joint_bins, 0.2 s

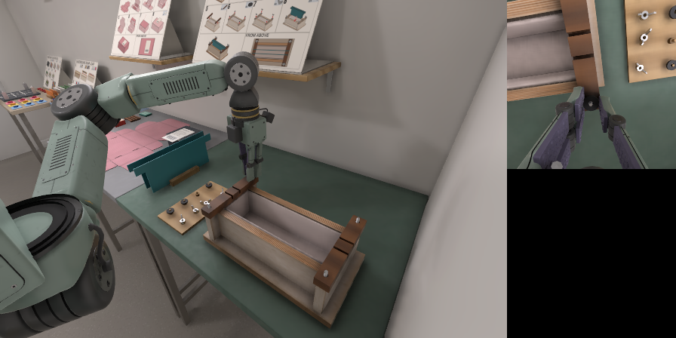R joints -61 111 72 111 64 98 -46, 646 1 137, 0 0 -100, 16 99 0, 19. Torso joints 618. Base. Camera 252 -349 478, 64 55 -54, 62 -78 -5

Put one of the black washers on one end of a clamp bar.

128 127 129 129 129 127 128 1 128 128 128 128
